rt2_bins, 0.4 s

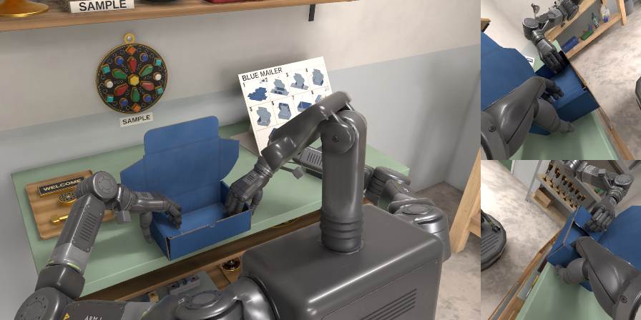R 505 -116 817, -1 9 -100, -10 99 9, 3, tips 16 45 121, 19 63 124, 3 62 123, -13 62 119, -28 87 110. L 534 111 844, 0 -24 -97, -2 97 -24, 62, tips 15 -4 126, 21 -80 125, 4 -81 126, -13 -78 122, -27 -78 109. Base. Camera -300 414 1569, 73 -46 -51, -51 -86 4

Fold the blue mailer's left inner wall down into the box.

0 128 128 128 128 128 128 255 128 128 128 128 128 128 128 128 128 128 128 128 128 128 128 128 129 124 140 127 126 99 128 128 128 128 128 128 128 129 128 128 128 128 128 129 128 128 128 128
